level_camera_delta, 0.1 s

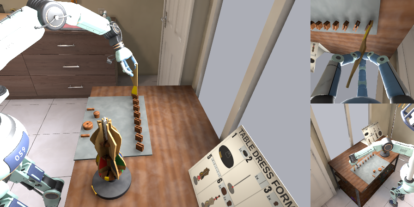R -93 537 973, 47 85 -23, 45 -1 89, 0, tips 0 -12 145, 5 4 145, -6 4 144. Base. Camera 717, 4 61 79, 100 -7 0

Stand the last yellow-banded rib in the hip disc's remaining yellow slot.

R500491500500500500511t500517490i479487484m520488485
